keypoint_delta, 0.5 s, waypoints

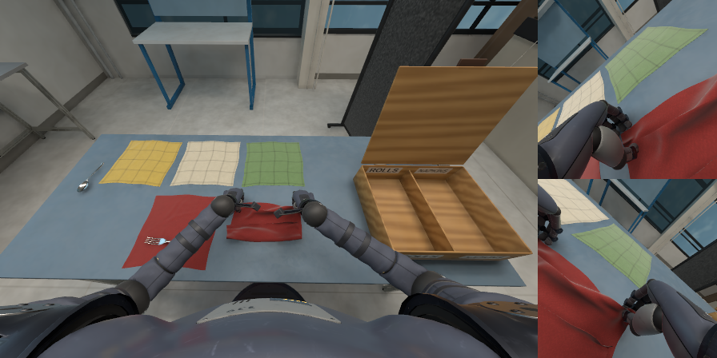R 111 666 332, -1 100 5, -5 -5 100, 0, tips 15 50 120, 20 59 126, 2 54 125, -13 50 122, -28 52 109. L -125 700 361, 0 100 0, -4 0 -100, 30, tips 16 -26 123, 21 -71 125, 4 -72 125, -12 -67 122, -28 -69 109. Base. Head 0 54. Camera 714, 0 81 58, 100 0 0

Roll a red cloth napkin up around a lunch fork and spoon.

R500500501500499498500500498t506528482i499474488m502491495r500500500l500502500 L499500494501502513501499503t500498501i500503500m500502500r500502500l501502500 B500500500 E500500
